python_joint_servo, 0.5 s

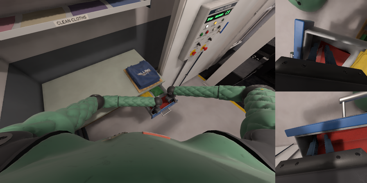R joints 53 51 -102 95 54 -65 27, 582 -370 717, -8 -19 -98, -55 83 -12, 20. L joints 39 11 -94 90 43 -79 29, 465 -178 718, -6 0 -100, 83 56 -5, 22. Torso joints 921. Base. Head 0 58. Camera 132 -6 1665, 52 0 -85, 0 -100 0
right.servo_j([0.919, 0.891, -1.789, 1.660, 0.945, -1.137, 0.463])
right.gripper.move(0.020)
left.servo_j([0.688, 0.188, -1.633, 1.565, 0.743, -1.382, 0.504])
left.gripper.move(0.022)
torso.move(0.921)
base.move(0.000, 0.000, 0.000)
head.move(-0.002, 1.013)

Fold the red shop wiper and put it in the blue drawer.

right.servo_j([0.942, 0.936, -1.766, 1.736, 0.950, -1.143, 0.489])
right.gripper.move(0.023)
left.servo_j([0.720, 0.216, -1.628, 1.647, 0.757, -1.411, 0.525])
head.move(-0.003, 1.010)
